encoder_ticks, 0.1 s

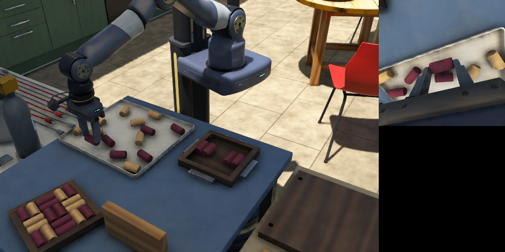R joints 84 67 42 1 71 -7, 123 -629 64, 1 0 -100, -98 -22 -1, 47. Torso joints 540. Base. Camera 1018 -954 692, -65 51 -56, 63 77 -3
3008,2808,2528,2054,2854,1965,47,540,0,0,2048

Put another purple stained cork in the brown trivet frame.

2973,2740,2629,2055,2824,1996,42,540,0,0,2048
